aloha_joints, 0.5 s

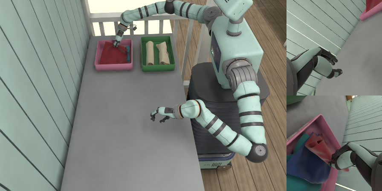R joints 70 63 -67 59 131 -54 -69, 657 -355 105, 38 -18 -91, 31 95 -6, 1, tips 12 32 105, 18 45 106, 4 46 105. L joints -5 66 9 141 56 -65 49, 417 310 166, 38 0 -93, -89 26 -36, 24, tips 13 -21 104, 17 -58 105, 4 -57 105. Torso joints 238. Base. Camera 483 920 1067, 0 -65 -76, -100 2 -2
[-0.091, 1.144, 0.153, 2.466, 0.977, -1.140, 0.861, 0.30, 0.013, -0.021, 0.104, 0.017, -0.058, 0.105, 0.004, -0.057, 0.105, 1.228, 1.095, -1.169, 1.036, 2.281, -0.946, -1.201, 0.01, 0.012, 0.032, 0.105, 0.018, 0.045, 0.106, 0.004, 0.046, 0.105, 0.238, 0.000, 0.000, 0.000]

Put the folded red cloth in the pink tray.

[-0.091, 1.144, 0.153, 2.466, 0.977, -1.140, 0.861, 0.30, 0.013, -0.021, 0.104, 0.017, -0.058, 0.105, 0.004, -0.058, 0.105, 1.192, 1.092, -1.132, 0.976, 2.308, -0.974, -1.276, 0.00, 0.013, 0.035, 0.104, 0.018, 0.043, 0.105, 0.004, 0.045, 0.105, 0.238, 0.000, 0.000, 0.000]
